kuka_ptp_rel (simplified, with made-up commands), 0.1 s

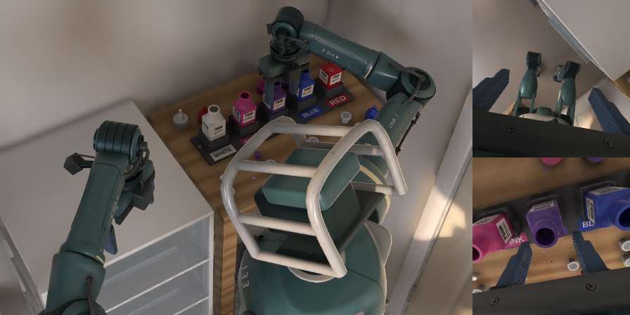R joints 95 99 -79 107 -86 107 -140, 305 -519 98, -1 0 -100, -53 -85 1, 56. L joints 137 24 -97 98 -46 97 -106, 348 58 274, 0 0 -100, 0 -100 0, 110. Torso joints 266. Base. Camera -120 653 1336, 27 -59 -77, -89 -45 3

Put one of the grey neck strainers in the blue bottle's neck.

R: PTP_REL {A1 0.61, A2 4.66, A3 -1.38, A4 5.65, A5 0.48, A6 -1.09, A7 1.40}
L: PTP_REL {A1 -0.16, A2 0.10, A3 -0.10, A4 0.42, A5 -0.16, A6 -0.34, A7 0.14}
SET_torso({t1 2.5})
